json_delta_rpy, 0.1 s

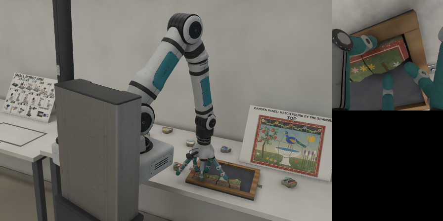R 422 -92 40, 1 -2 -100, 88 48 0, 55, tips 0 -37 146, 102 -33 138, 20 28 146, -20 29 147, -106 -34 135. Base. Camera -648 -639 746, 77 55 -33, 59 -80 5

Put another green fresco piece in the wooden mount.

{"arm": {"position": {"x": 9.6, "y": 7.9, "z": 9.0}, "rotation": {"roll": 0.0, "pitch": 0.0, "yaw": -1.0}, "grip": 0.39, "thumb": {"thumb_x": 0.0, "thumb_y": 2.3, "thumb_z": 0.2}, "index": {"index_x": 3.0, "index_y": -1.0, "index_z": -3.0}, "middle": {"middle_x": 1.2, "middle_y": 0.3, "middle_z": 0.0}, "little": {"little_x": 0.0, "little_y": 0.0, "little_z": -1.0}}}
